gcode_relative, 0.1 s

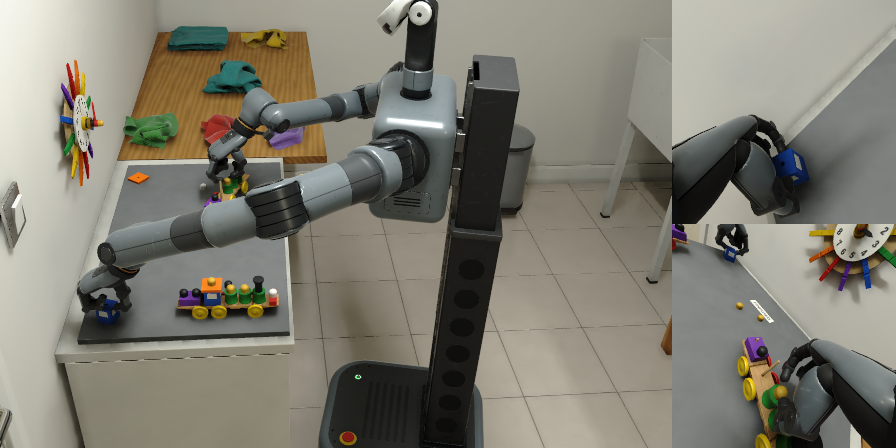R 530 -155 79, 0 -1 -100, 86 50 0, 10, tips 15 27 108, 25 63 110, 6 44 65, -13 42 57. L 654 361 44, 0 1 -100, -100 -8 0, 18, tips 17 -21 108, 26 -68 109, 6 -44 75, -13 -40 67. Base. Camera 28 1480 1073, 10 -83 -55, -99 -14 3

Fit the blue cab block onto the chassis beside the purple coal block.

T1 G91 G1 X6.4 Y-5.5 Z11.0 A0.0 B0.0 C-1.7 S27.4
T1 M100 (thumb) 0.0 -3.3 0.1
T1 M100 (index) 0.2 4.0 0.0
T1 M100 (middle) 0.0 -0.1 1.2
T1 M100 (ring) 0.1 -1.0 1.5
T2 G91 G1 X0.0 Y0.0 Z0.0 A0.0 B0.0 C0.0 S14.2
T2 M100 (thumb) 0.8 -3.5 -1.3
T2 M100 (index) 0.7 2.7 -2.1
T2 M100 (middle) 0.0 0.0 -2.1
T2 M100 (ring) 0.0 0.0 -2.1
